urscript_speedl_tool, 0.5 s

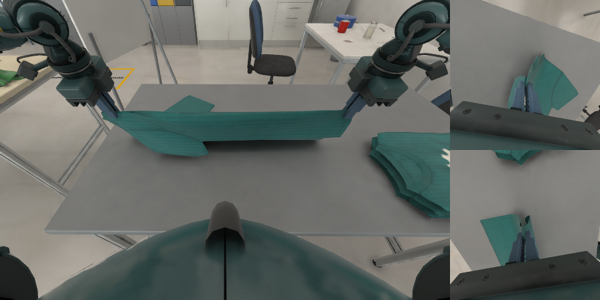R 326 272 372, 0 99 16, -1 16 -99, 5. L -297 271 373, 1 98 18, 1 -18 98, 4. Base. Head 0 49. Camera 1261, 0 75 66, 100 0 0

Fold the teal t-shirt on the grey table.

speedl(in_tool([-0.002, 0.074, 0.058, 0.14, -0.01, 0.00]), a=5) # right
rq_move(242) # right
speedl(in_tool([0.002, -0.074, 0.059, -0.13, 0.00, 0.00]), a=5) # left
rq_move(255) # left
set_base([0.000, 0.000, 0.000])
set_head([0.00, 0.00])
